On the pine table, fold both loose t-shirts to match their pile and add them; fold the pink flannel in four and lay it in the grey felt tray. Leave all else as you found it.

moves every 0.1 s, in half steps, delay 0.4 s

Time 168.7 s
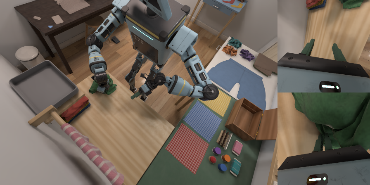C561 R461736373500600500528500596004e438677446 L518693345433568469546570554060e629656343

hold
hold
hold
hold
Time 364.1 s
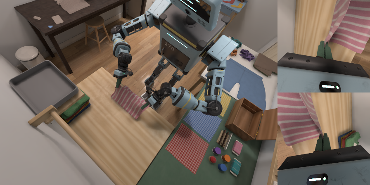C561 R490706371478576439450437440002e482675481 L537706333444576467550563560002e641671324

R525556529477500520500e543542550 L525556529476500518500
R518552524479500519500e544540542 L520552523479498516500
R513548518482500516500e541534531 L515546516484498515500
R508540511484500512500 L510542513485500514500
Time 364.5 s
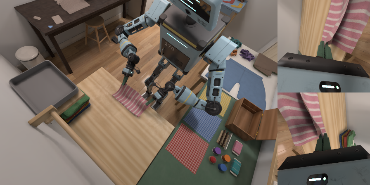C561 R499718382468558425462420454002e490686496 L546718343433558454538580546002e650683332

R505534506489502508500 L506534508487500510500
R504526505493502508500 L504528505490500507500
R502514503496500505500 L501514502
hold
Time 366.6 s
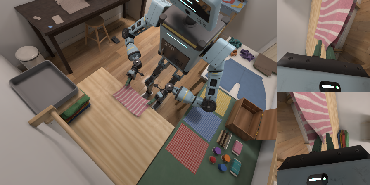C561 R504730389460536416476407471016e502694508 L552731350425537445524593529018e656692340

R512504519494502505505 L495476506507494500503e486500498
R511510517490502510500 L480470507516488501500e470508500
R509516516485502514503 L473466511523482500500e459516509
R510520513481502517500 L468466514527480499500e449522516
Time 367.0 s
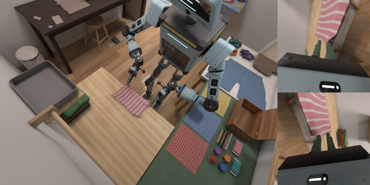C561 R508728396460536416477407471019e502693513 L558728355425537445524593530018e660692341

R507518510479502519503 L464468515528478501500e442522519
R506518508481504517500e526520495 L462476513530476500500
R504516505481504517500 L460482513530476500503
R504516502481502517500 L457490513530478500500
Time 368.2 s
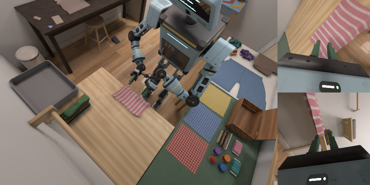C561 R511737401451486414507401512033e518704509 L534716361450569447497559580024e624702356

R498508497478504511500 L439500506530478500500
R500508497481502512500 L438500507528478501500
R500508497483502511503 L435500507527480502500
R499506498488502507500 L438504507526482501500
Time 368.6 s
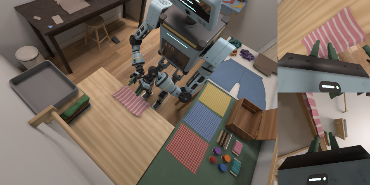C561 R511739400452467419517406528033e521708501 L521716362457579456481540590027e610701364

R499504498494500505500 L438510507523484500500
L438518507520484500500
R500500500 L438522507518486501500
L442524506517488502500
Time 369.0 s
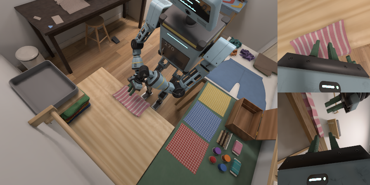C561 R511741400454452425525412541036e525711492 L508716363463587467466521592027e597696371

L449526506516488501500e462460503
L458522504513490500500e468460491
L467516503508492501500e474466489
L481508502504496502500e488480494
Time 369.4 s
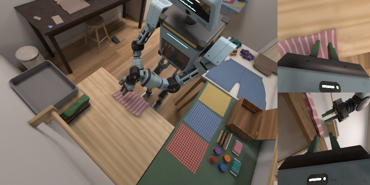C561 R511741400455450426526413543036e526711491 L494720364466591477456506589027e586689377

hold
hold
hold
hold
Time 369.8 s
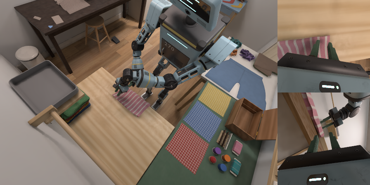C561 R511741400455450426526413542036e526711491 L486725365468593482449499586027e580681375

hold
L500514503500502503500
L498528507498504504500
L498536507498506504500
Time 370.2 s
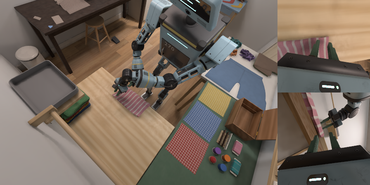C561 R511741400455450426526413542036e526711491 L486724365467593482449499586027e580681375

L498534507
L501530504498502501500
L500524503
L500518500
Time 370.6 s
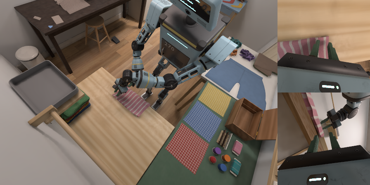C561 R511741400455450426526413542036e526711491 L485729366464592482452498588027e581683376

L500514500
L498508497
L496508495e496492491
L494508492e495488486
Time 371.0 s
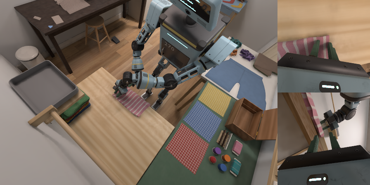C561 R511741400455450426526413542036e526711491 L485735367464591482452499588027e582684377

L494508489500500500497e494488489
L496508491
L498508491502500499494
hold
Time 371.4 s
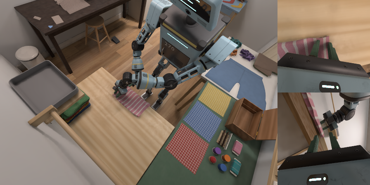C561 R511741400455450426526413542036e526711491 L484735366463591482453499588027e581683376

L502508493500500500495
L504508492
L506508491500498500495
L506508491
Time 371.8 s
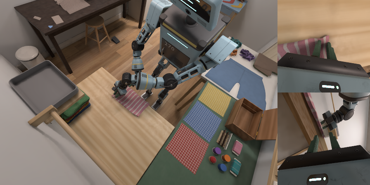C561 R511741400455450426526413542036e526711491 L483735365463591482453498588019e580681375

L507508492500500497497
L508508491
hold
L505508494
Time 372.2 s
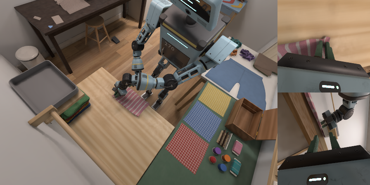C561 R511741400455450426526413542036e526711491 L484735364462591482452498588010e581682374

hold
hold
hold
L504508495
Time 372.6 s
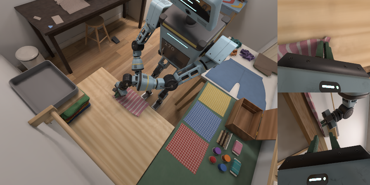C561 R511741400455450426526413542036e526711491 L484735363463591482453498588006e582682374

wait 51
R497498500506500495500 L505506496499498498500
R495496496514502492497 L506506498500496497500
R493494498520502487500 L506504501500494497500
R493494498522500486500 L505502504500494497500
R492494496523498485500 L506502505502494499500
R492492496525500483500 L505500506502494499500
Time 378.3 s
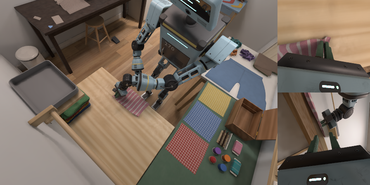C561 R511741400454454424524411539034e524710494 L485735363463591482452498588006e582683374

R493492498525500483500 L504498505500494497495
R493492498523500485497 L504498505499496498500
R493494498520500487500 L504498505500496500500
R496496498516498491500 L502498503502496499500
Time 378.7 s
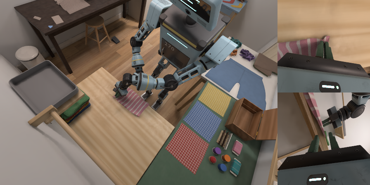C561 R509740399450472418514404524033e520707504 L486735364465592481448498586005e582683374

R500498500509498496500 L501498502
hold
hold
hold
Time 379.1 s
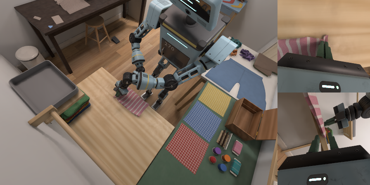C561 R508738398447492415504400507030e518704510 L487734365466592480445498584002e582683375

R495500494492500503500
R492500489486500508500
R490500487483500511500
R490500487481500512500
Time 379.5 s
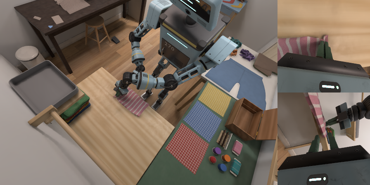C561 R508738398448495415503400504030e518704510 L487734365467592480445498583002e582683375

R490500487484500509500
R492498489488500507500
R492498489490500507500
R494498489492500506500
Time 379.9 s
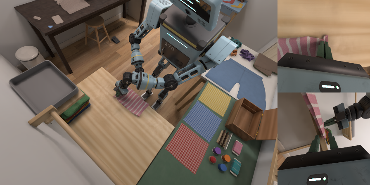C561 R506738396449481416510402516030e518706504 L487734365467592480445498583002e582683375

R496496491494500505500
R495496494
hold
R495496494498500501500
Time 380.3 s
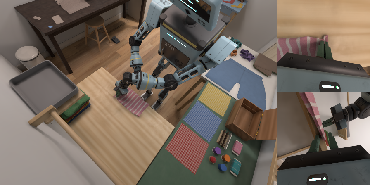C561 R504737393450472418515404524029e519707499 L487734365467592480445498583002e582683375

hold
hold
R496494495500500500500
R498494497503500498500
R499492498505500496497
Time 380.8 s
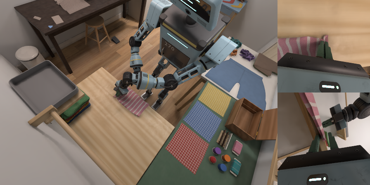C561 R504737393451470418516405526029e519707498 L487734365467592480445498583002e582683375

R502492499505500496500
R502496499506500495500
R500498500506500495495
R498496501508500497500
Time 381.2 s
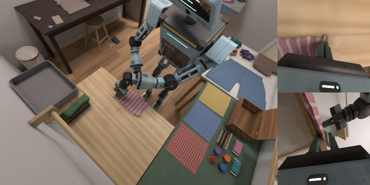C561 R504737393450472418514404524029e519707500 L487734365467592480445498583002e582683375

R499496498509500496497
R499498498508500494500
R499498498506500495497
R499498498508500497500
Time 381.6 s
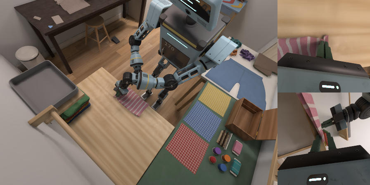C561 R504736393449477417512403519022e518706502 L487734365467592480445498583002e582683375

hold
R500500500502500499500
hold
hold
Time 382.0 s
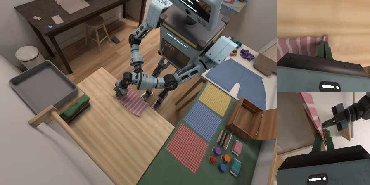C561 R504735393448484416508401514016e517705505 L487734365467592480445498583002e582683375

hold
R499502498500500500495
R499504498500500500492
R499504498
R499506498500500500495
hold
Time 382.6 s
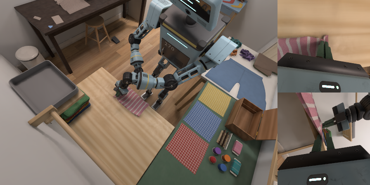C561 R504735393448486416508401512016e517705505 L487734365467592480445498583002e582683375

R499504498
hold
hold
hold
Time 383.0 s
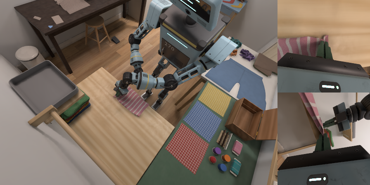C561 R504736392448486416507401512003e518705504 L487734365467592480445498583002e582683375

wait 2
R503486498510502513500 L502488499
R505470496517504525500e493496508 L502476496
R506464495519506531500e493494508 L504472495
R508466494520506533500 L505472494500500497500
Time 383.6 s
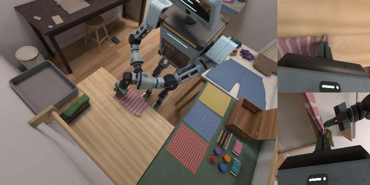C561 R503737392448486416508401512003e518706504 L487734365467592480445498583002e582683375

R510468493520504533500 L507472490503500498500
R510468490521502531500 L507474490
R512468489521502531500 L510474490504498499500
R513468488521502531500 L510474490504496499500
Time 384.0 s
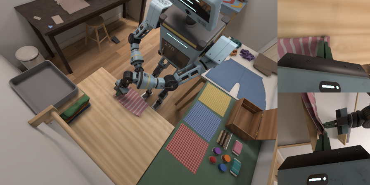C561 R505730391448486416528404498003e517705505 L487729364467592480445498583002e582683373

R518470487521502531500 L513476488504496499500
R519472483521502531500 L516478485504498499500
R521474481521502531500 L518480484506496501500
R523474480521500531500 L519480483506496501500
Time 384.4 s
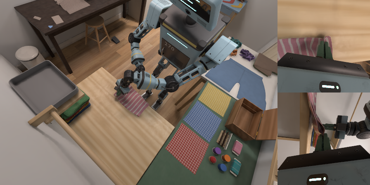C561 R507723389450488415550415483003e517704506 L489723362468593483444496583002e583683371

R524476479521500531500e496502488 L519480483506494501500
R524478479521500531500 L519482483505494504500
R526480478521498531500 L523486480505494504500
R529482478521498531500 L524488479504494502500
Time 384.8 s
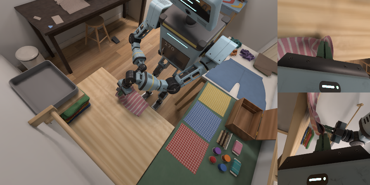C561 R512717385452490413568433470003e518705505 L493718359468594485442493581002e586684367

R527486477520498533500 L523488477504494502500
R529490475520498533500 L525490476504494502500
R529490475520498533500 L526494475502494503500
R532492476520498533500 L526496478504494505500
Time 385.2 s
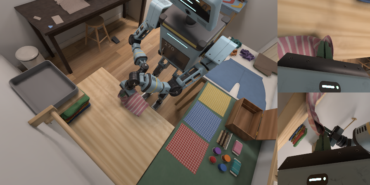C561 R517713380454493411581456462003e518706501 L498715355467593487438489578002e590686364

R531492474520498533500 L526496478505494504500
R529494475519498531500 L524494479504494502500
R519496485512498519500 L516498485501496502500e515504486
hold
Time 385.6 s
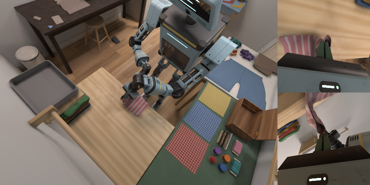C561 R524711375457495410589483458003e519708496 L504713350465593488435485575002e595689361

L499500498
hold
hold
R516502488507498515500 L512502489504496505500
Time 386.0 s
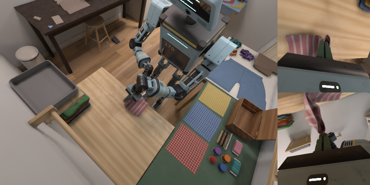C561 R528710372459497409591499459003e520708492 L508712347464593489434483573002e598691359

R530504477515498529500e501502469 L525504476509494508500
R537506469517496535500 L531506471510492510500
R535508471517496535500 L529508473510492510500
R533510475518496534500 L529510475510492510500
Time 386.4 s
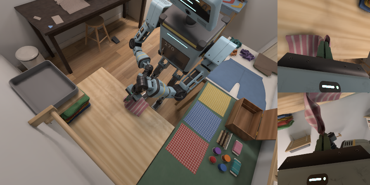C561 R529710371459497409591504459003e520708491 L508712346463592490433481572002e599691359

R535512476517496532500 L528510474510492510500
R533514475515494533500 L526514475510492510500
R533518475517494535500 L525516476508492511500
R530520477517494535500 L523518477508492511500
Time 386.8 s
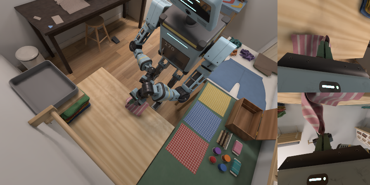C561 R536712365462498408587532463003e521709484 L515714341457590494431471567002e608696357

R530524480515494533500 L523520477508492511500
R528526481514496535500 L521522481510494513500
R528526484514496535500 L518524481508496511500
R525526486514496532500 L515524483508498511500
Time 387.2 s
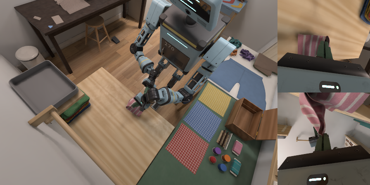C561 R543715359465500406577557471003e523709477 L521717336450587498430461560002e616700358

R522528489514498532500 L513524488507500510500
R517530489513498530500 L512524489507500510500
R516530491512496529500 L510524490507498510500
R514526495511496527500 L506522491504498509500
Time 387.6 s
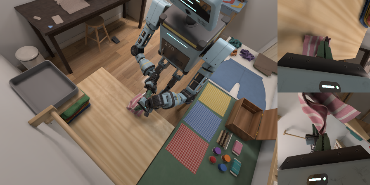C561 R548721355467501406560577480003e525709472 L525722333444583503432452556002e623703359

R510520497509498521500e498498487 L504518495503500508500
R507512500506498511500e497498492 L502510496
L500504497501498502500
hold
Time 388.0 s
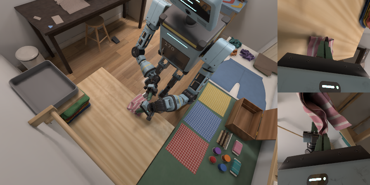C561 R550726353468501405542590487003e527709468 L528727331439579507435445553002e627705360

L497500500
L496498501
R493494508497500492500 L488492507499500498500
R482484516493500485500 L477486513496500495500
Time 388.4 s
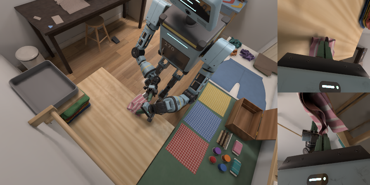C561 R551728353468502405537592490003e526709467 L528728330438578507436444553002e628706361

R475480524490502480500 L469484519494500495500
R474480525487502477500 L467484523494500495500
R475484527489502476500 L470488523494500495500
R477488525490502477500 L471492522495500496500
R477492523490504477500 L471494522498500497500
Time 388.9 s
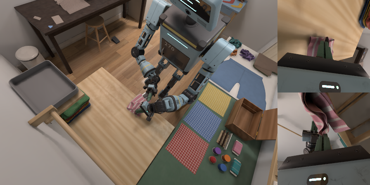C561 R548725354468501405543589487003e524709470 L525726332439579506435446554002e624705361

R479494521490504477500 L473496521498500497500
R483496518493502480500 L478496517498498497500
R487498515493500485500 L482498513496498498500
R493498510496500491500
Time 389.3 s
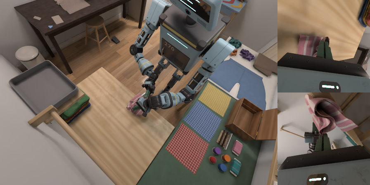C561 R542722359465500406556580479003e521709476 L520724337442582504433451556002e619703362

hold
L497500500500500500500
hold
R500500503499500496500 L496498501
